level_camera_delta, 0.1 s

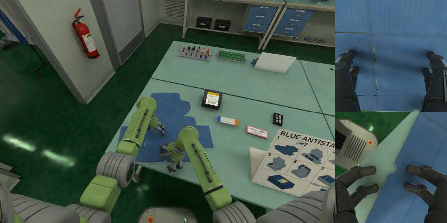R -1 769 274, -35 94 -7, -47 -11 87, 48, tips 18 -32 131, 18 32 131, -18 32 131, -18 -31 129. L -98 761 446, 0 100 1, 100 0 1, 126, tips 19 74 147, 18 -74 146, -18 -74 147, -18 74 146. Base. Head 0 52. Camera 1606, 0 78 62, 100 0 0

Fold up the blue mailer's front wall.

R500503504500500501499i500500500m500500500r500498503 L500512497499500500491t501497501i500506502m500510504r500494502 B500500500 E501500
